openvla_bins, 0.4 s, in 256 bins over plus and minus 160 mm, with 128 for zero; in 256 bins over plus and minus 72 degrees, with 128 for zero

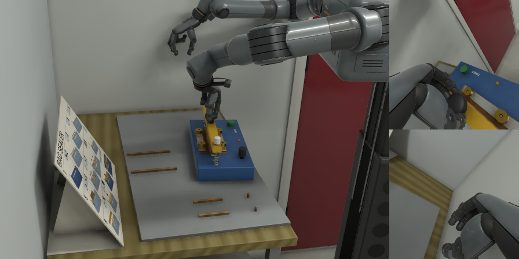R -46 -300 1890, -3 90 44, -100 -2 -4, 34, tips 16 22 124, 26 72 125, 6 72 125, -13 40 67. L 56 -51 1652, -4 91 42, -29 39 -87, 34, tips 17 -23 123, 26 -73 124, 6 -73 124, -13 -40 64. Base. Camera 840, 3 -90 -44

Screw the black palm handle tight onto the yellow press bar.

128 128 128 128 128 128 91 128 128 128 128 128 128 128 128 128 128 128 128 128 128 128 126 198 162 50 128 127 128 128 130 128 128 130 128 128 128 125 128 128 128
